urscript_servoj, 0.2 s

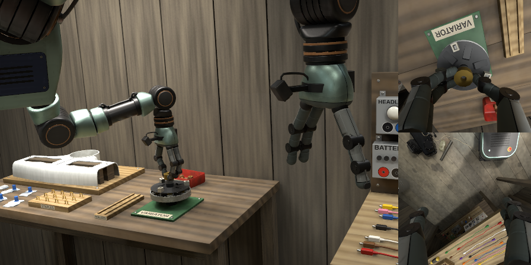R joints -30 130 108 -61 50 108, 447 -431 1121, 0 0 -100, 0 100 0, 126, tips 0 -75 146, 12 74 147, -12 74 147. L joints 9 23 94 23 -103 -71, 464 363 907, 0 0 -100, -30 95 0, 23, tips 0 20 145, 12 -20 146, -12 -20 146. Torso joints 836. Base. Camera 28 -982 1323, 37 91 -21, 92 -39 -7
servoj([-0.5221, 2.2667, 1.8841, -1.0567, 0.8681, 1.8850]) # right
rq_move(0) # right
set_thumb([0.000, -0.075, 0.146]) # right
set_index([0.012, 0.074, 0.147]) # right
set_middle([-0.012, 0.074, 0.147]) # right
servoj([0.1602, 0.3931, 1.6419, 0.3974, -1.7906, -1.2332]) # left
rq_move(208) # left
set_thumb([0.000, 0.020, 0.145]) # left
set_index([0.012, -0.020, 0.146]) # left
set_middle([-0.012, -0.020, 0.146]) # left
set_torso([0.836])
set_base([0.000, 0.000, 0.0000])

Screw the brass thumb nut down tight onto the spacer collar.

servoj([0.1646, 0.3925, 1.6369, 0.3993, -1.7919, -1.7317]) # left
rq_move(238) # left
set_thumb([0.000, -0.006, 0.132]) # left
set_index([0.012, 0.000, 0.138]) # left
set_middle([-0.012, 0.001, 0.138]) # left
